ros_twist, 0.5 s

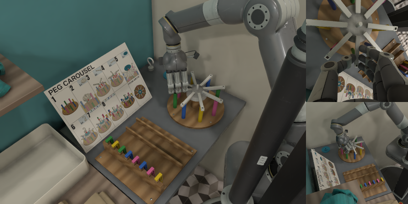R 407 407 125, -18 -14 -97, -94 -28 21, 5, tips 0 -15 174, 30 13 178, 0 14 178, -30 14 177. Base. Camera -388 292 847, 68 20 -71, 24 -97 -4

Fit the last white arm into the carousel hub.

twist: {linear: {x: 0.000, y: 0.001, z: -0.007}, angular: {x: 0.00, y: 0.00, z: 0.00}}
gripper: {position: 0.000}
thumb: {thumb_x: 0.000, thumb_y: 0.000, thumb_z: 0.000}
index: {index_x: 0.000, index_y: 0.000, index_z: 0.000}
middle: {middle_x: 0.000, middle_y: 0.000, middle_z: 0.000}
ring: {ring_x: 0.000, ring_y: 0.000, ring_z: 0.000}
cmd_vel: {linear: {x: 0.000, y: 0.000}, angular: {z: 0.000}}
